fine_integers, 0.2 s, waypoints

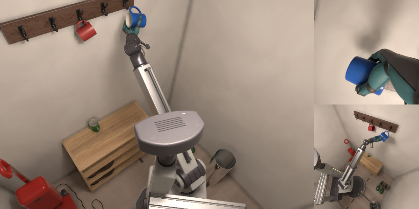R 725 409 1597, 85 -15 51, 50 54 -68, 69, tips 15 2 123, 21 87 123, 4 86 123, -12 86 120, -28 95 102. Camera -368 244 2267, 61 -1 -79, 10 -99 9
72499,40896,159741,-3887,10105,-9757,6914,1500,237,12288,2132,8698,12252,414,8603,12296,-1230,8558,11956,-2786,9534,10167

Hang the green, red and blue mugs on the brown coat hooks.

74721,42930,159966,-3890,10102,-9759,5420,1292,4426,11390,2038,6172,12079,374,7464,12079,-1185,7915,11950,-2721,9427,10164
